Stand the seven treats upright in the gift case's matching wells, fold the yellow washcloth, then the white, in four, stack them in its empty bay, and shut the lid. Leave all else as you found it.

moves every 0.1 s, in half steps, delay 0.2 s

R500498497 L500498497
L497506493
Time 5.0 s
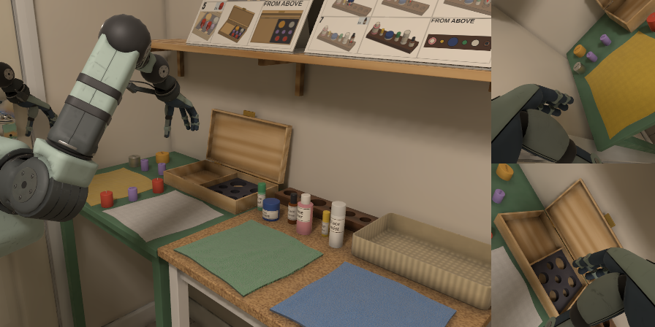C519 R455578547500600500552500586080t513490603i518589604m503590605r489590602e444513457 L344587581500600499449499414081t513510603i518411604m503411605r489410602e349509505

L495518489
L490534483
L486550478
L486550478
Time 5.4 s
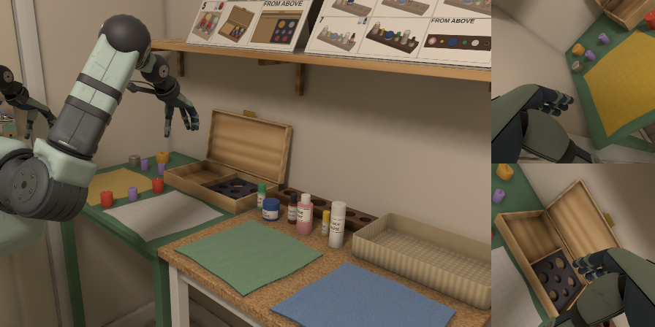C519 R455578547500600500552500586080t513490603i518589604m503590605r489590602e444513457 L344590579500600499449499414081t513510603i518411604m503411605r489410602e349509505

L488538482
L494520488
L497508493
hold
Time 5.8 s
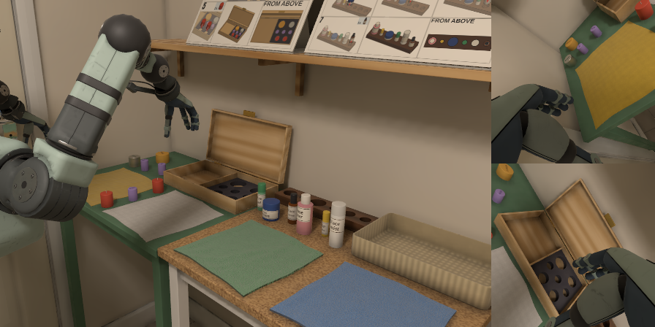C519 R455578547500600499552500586080t513490603i518589604m503590605r489590602e444513457 L341599576500600499449499414081t513510603i518411604m503411605r489410602e349510508

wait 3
L500498497
L498496496
hold
L500498497
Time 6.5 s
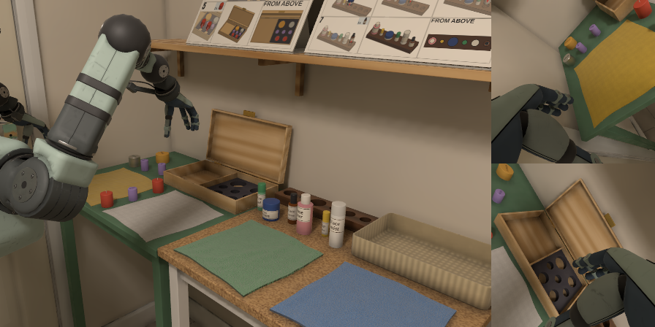C519 R455578547500600499552500586080t513490603i518589604m503590605r489590602e444513457 L341600575500600499449499414081t513510603i518411604m503411605r489410602e349510509

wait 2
L500498497
R500492497e500494503 L500490497e503494502
R500478497e500480503 L500478497e503482502
R500464497e500466503 L500464497e502468504
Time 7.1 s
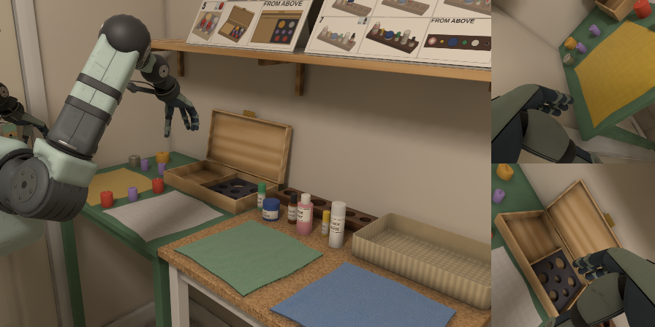C519 R455578547500600499552500586080t513490603i518589604m503590605r489590602e444513457 L341599575500600499449499414081t513510603i518411604m503411605r489410602e349510508

R500452497e500458503 L500454497e502458501
R498444499e496454502 L498444499e501454496
R498448499e498458503 L498448499e500456497
R500456497e500460503 L500454497e502460501
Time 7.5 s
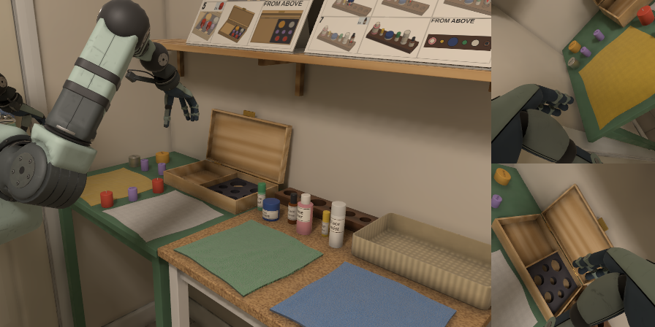C519 R455570547500600500552500586080t513490603i518589604m503590605r489590602e444507457 L341591575500600499449499414081t513510603i518411604m503411605r489410602e349504508

R500458497e500460503 L501458498e502460504
R500458497e500458503 L501458498e500460503
R500458497e500460503 L498458499e500460503
R500458497e500462503 L497458498e500460503
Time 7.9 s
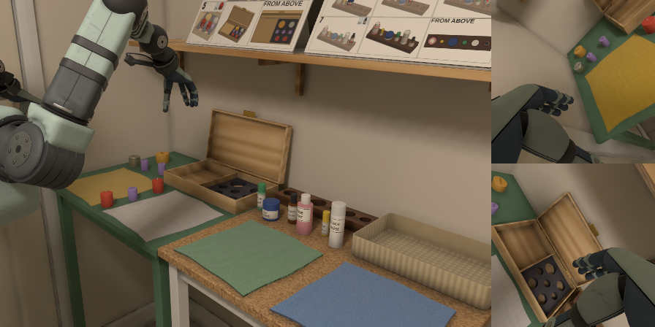C519 R455560547500600499552500586080t513490603i518589604m503590605r489590602e444497457 L341581575500600499449499414081t513510603i518411604m503411605r489410602e349494507

R500456497e500460503 L500458497e500460503
R500458497e500460503 L500458497e500460503
R500460497e502460504 L500458497e502460504
R500460497e502460504 L500460497e502460504
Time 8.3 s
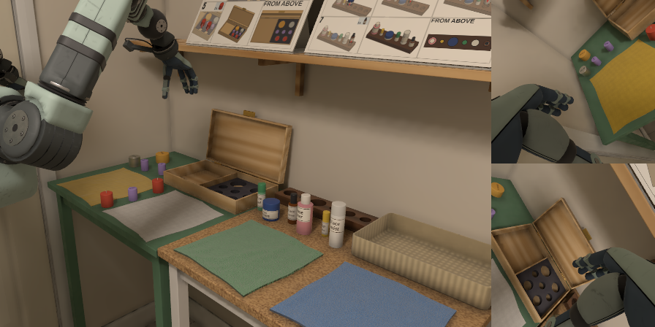C519 R455551547500600500552500586080t513490603i518589604m503590605r489590602e444489457 L341572575500600499449499414081t513510603i518411604m503411605r489410602e349486508

R500464497e504462505 L500464497e501462508
R500478497e504472505 L500476497e502472511
Le501488508
hold
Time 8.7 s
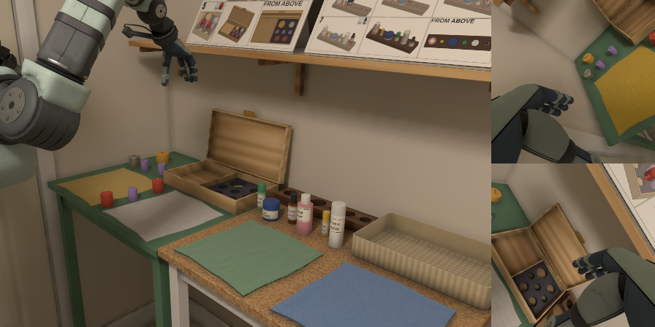C519 R455543547500600500552500586080t513490603i518589604m503590605r489590602e444480457 L341565575500600499449499414081t513510603i518411604m503411605r489410602e349477508

hold
R500496497
hold
B500500499
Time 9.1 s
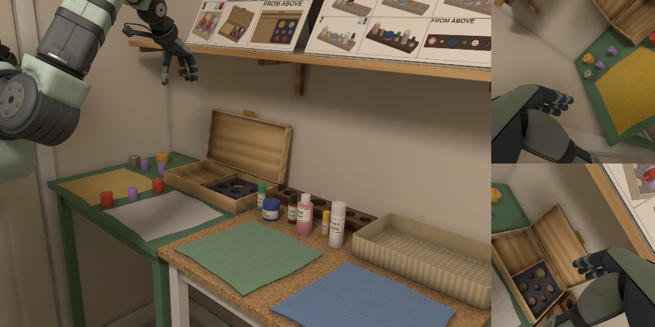C519 R455543547500600499552500586080t513490603i518589604m503590605r489590602e445478457 L341564575500600499449499414081t513510603i518411604m503411605r489410602e349475509

B502502492
B504504481
B507507469
B510509458
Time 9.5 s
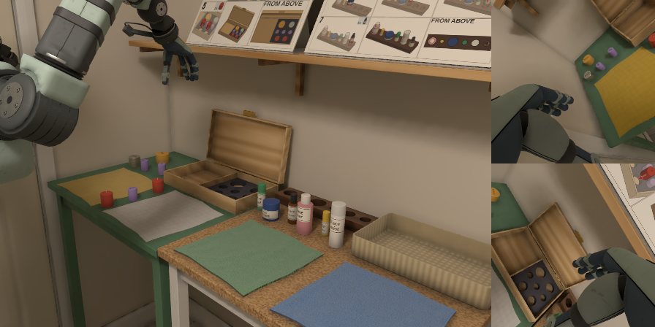C519 R456543545500600500553500585080t513490603i518589604m503590605r489590602e445478457 L343564576500600499448499415081t513510603i518411604m503411605r489410602e350475509

L500500500 B512511448
B514513439
R500498497 B516515431
B517516426
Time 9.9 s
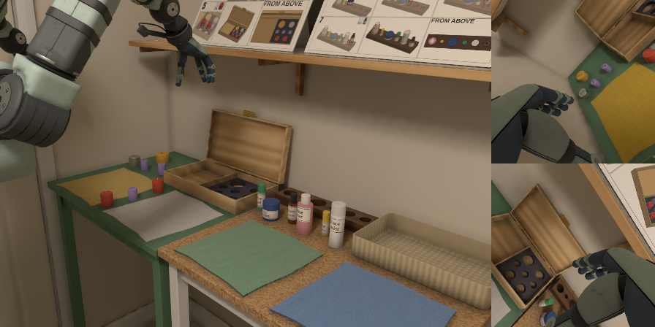C519 R468543538500600499564500577080t513490603i518589604m503590605r489590602e445478452 L360564583500600499437499422081t513510603i518411604m503411605r489410602e357475515

B518516422
B519516420
B519516420
B518516422
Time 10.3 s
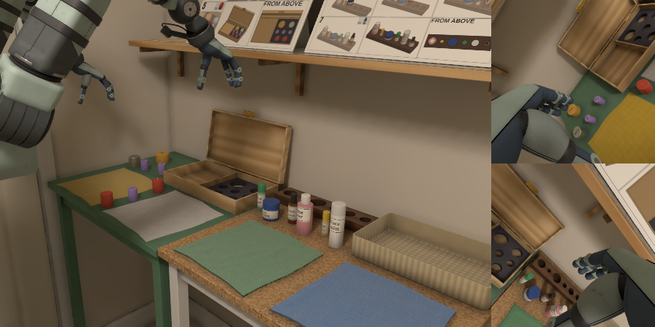C519 R485543522500600499579500561080t513490603i518589604m503590605r489590602e443478443 L389564589499600499422499438081t513510603i518411604m503411605r489410602e371475523

B517516426
B516515432
B514513440
B512511448
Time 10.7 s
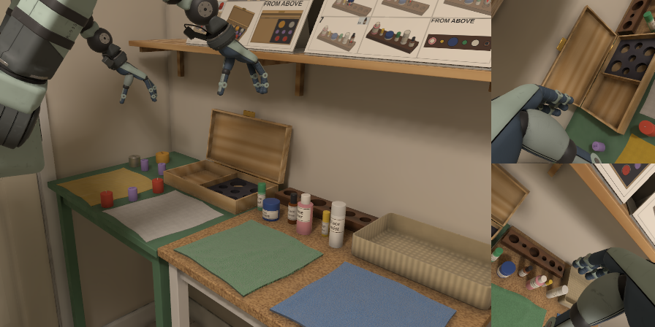C519 R498543502500600500591500542080t513490603i518589604m503590605r489590602e440478434 L420564589499600499410499457081t513510603i518411604m503411605r489410602e388475529

B510509458
B507506469
B504504481
hold
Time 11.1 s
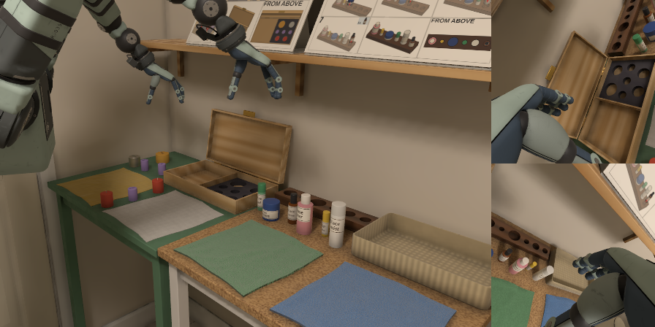C519 R504543488500600500596500528080t513490603i518589604m503590605r489590602e437478428 L440564585499600499404499471081t513510603i518411604m503411605r489410602e400475530

hold
hold
hold
hold
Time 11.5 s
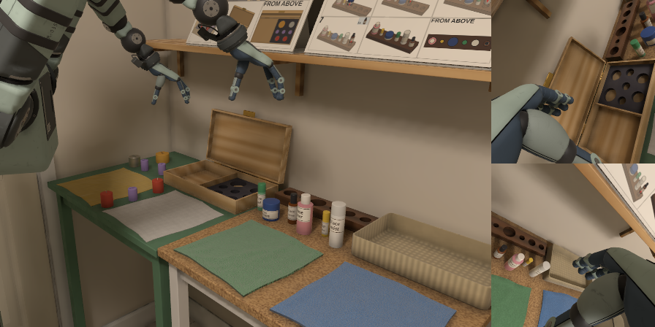C519 R505543485500600500597500526080t513490603i518589604m503590605r489590602e436478427 L442564584499600500404499473081t513510603i518411604m503411605r489410602e402475530

hold
Lr500502500
Li501500500m501500500r500521501
Li502500500r501546487
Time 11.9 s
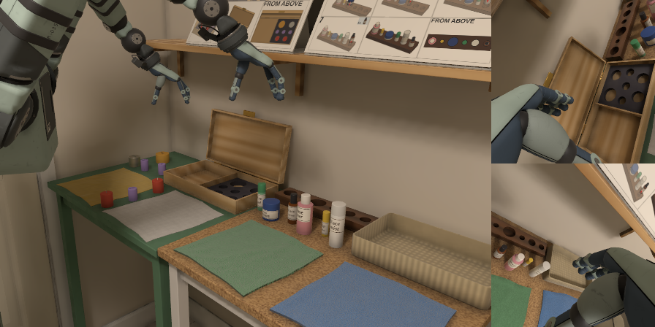C519 R505543485500600500597500526080t513490603i518589604m503590605r489590602e436478427 L442564584499600500404499473081t513510603i518411604m503411605r489410602e402475530

Lm502500500r502551465
Lr502535454
hold
hold
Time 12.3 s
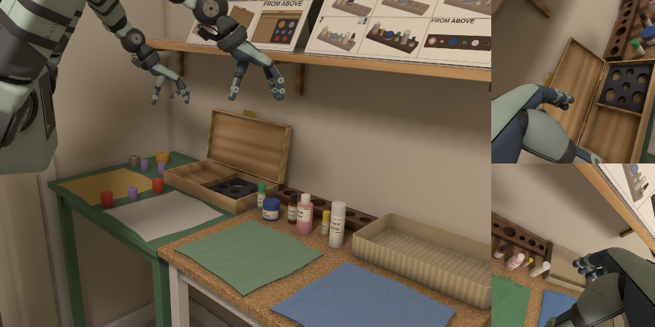C519 R505543485500600500597500526080t513490603i518589604m503590605r489590602e436478427 L442564584499600500404499473081t513510603i519411604m505411605r491461581e402475530

hold
L491510516500496500500t500498501i500505501m500502500r500499498
L485524536500494500500t500495501i500508501m500506500
L478542558500490500500t500492501m500509500
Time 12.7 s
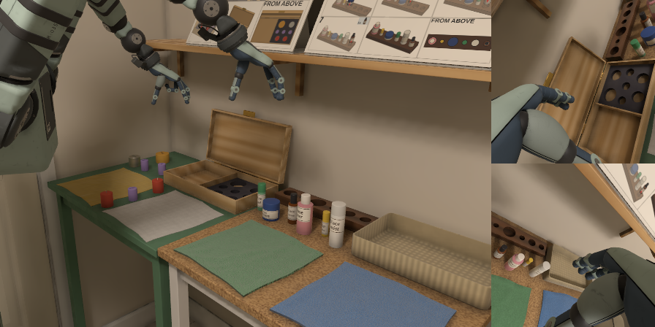C519 R505543485500600500597500526080t513490603i518589604m503590605r489590602e436478427 L442564584499600500404499473081t513511603i520411604m505411605r492467556e402475530

L473554576500486500500t500495501i500505500m500505500
L471560585501484498500i500503500m500505500
L470560587501484498500m500503500
R497498498 L469558586501484498500
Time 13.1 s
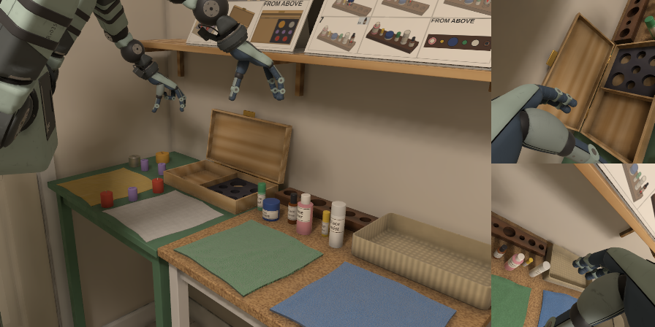C519 R505543485500600500597500526080t513490603i518589604m503590605r489590602e436478427 L438574598499600499406499465073t513504604i520420605m505418605r492466555e405478543

L468558583501484498500t500498499
L468560583500484500500t500497500
L470560584502484501500i500502500m500502500
L471560585503486500500t500485501i500508500m500508499r500500499
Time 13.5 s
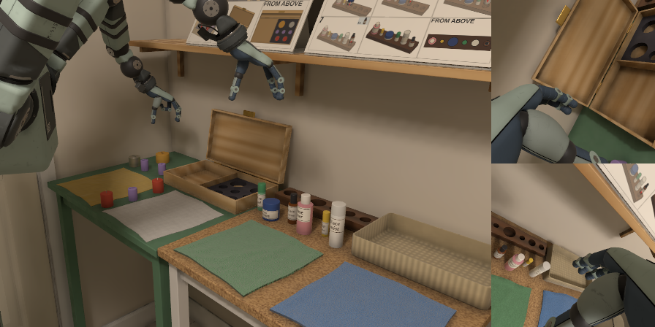C519 R505543485500600500597500526080t513490603i518589604m503590605r489590602e436478427 L432587616500600499411499454069t513502605i520421605m505421605r492466555e406486563

L471558582501486498500t499500500i501500500m500501500r500501500e493566569
L471558582501484498500t500501499i500498500m500498500
L471558582500484500500t500506499r500500501
L470558584500484500500i500498500
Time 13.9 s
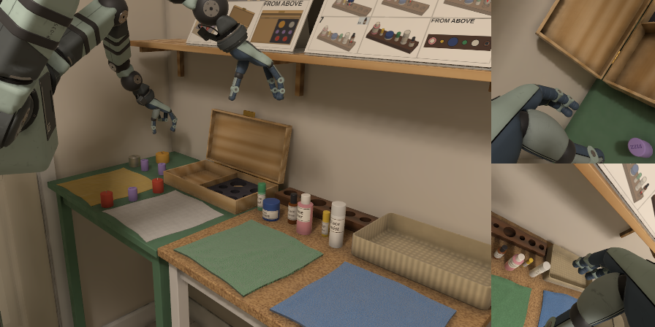C519 R505543485500600500596500526080t513490603i518589604m503590605r489590602e436478427 L426600635500600499417499445058t513496605i520425605m505425605r492466555e404499579

L471558582503484500500
L471558582503484500500
L473556576501486498500
L477544560501488498500
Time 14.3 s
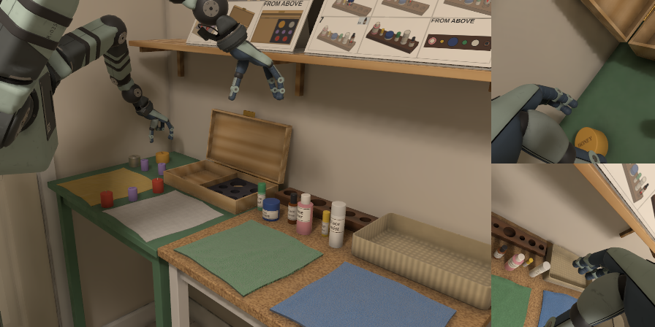C519 R505543485500600500597500526080t513490603i518589604m503590605r489590602e436478427 L420613653500600500424499435066t513500605i520421605m505422605r492466556e399514592

L483528542503492500500
L492510519
L498500503
L501496496500500500500
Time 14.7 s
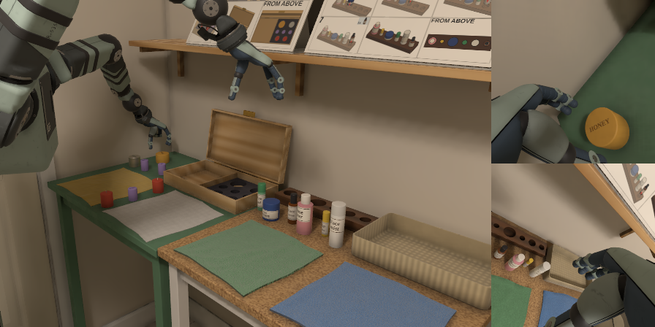C519 R505543486500600499597500526080t513490603i518589604m503590605r489590602e436478427 L416622665500600500429500430066t513500605i520421605m505422605r492466556e393527599

L500498497
hold
hold
hold
